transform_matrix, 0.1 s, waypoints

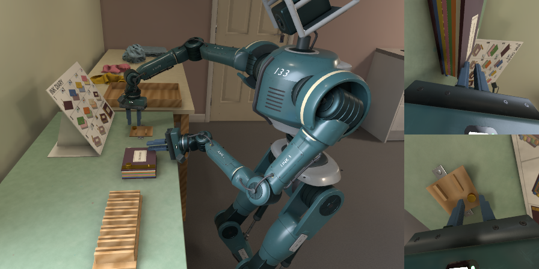R 517 -448 39, 1 0 -100, 92 -40 1, 32. L 472 -187 56, 90 -39 -21, 20 -8 98, 11. Base. Camera 572 801 604, -26 -86 -45, -96 26 5
right matrix: 0.396 0.918 0.008 0.517 0.918 -0.396 0.002 -0.448 0.005 0.007 -1.000 0.039; gripper: 0.032
left matrix: 0.394 0.199 0.897 0.472 0.919 -0.079 -0.386 -0.187 -0.006 0.977 -0.214 0.056; gripper: 0.011
base: 0.000 0.000 0.000

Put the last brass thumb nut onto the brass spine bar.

right matrix: 0.408 0.913 0.008 0.517 0.913 -0.408 -0.004 -0.448 0.000 0.009 -1.000 0.023
left matrix: 0.393 0.210 0.895 0.472 0.919 -0.083 -0.384 -0.187 -0.006 0.974 -0.226 0.052; gripper: 0.012
base: 0.000 0.000 -0.001
